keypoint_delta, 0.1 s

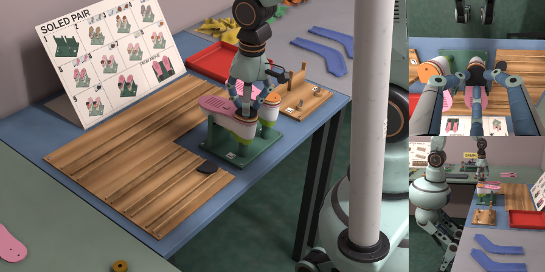R 107 691 1023, -1 100 1, -94 0 -35, 29, tips 0 -23 146, 20 11 147, -20 11 147. Base. Camera 849, 0 61 79, 100 -1 0

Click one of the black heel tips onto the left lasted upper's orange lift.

R500496500486500495514500505t500506498i491495497m508495497 B500500500
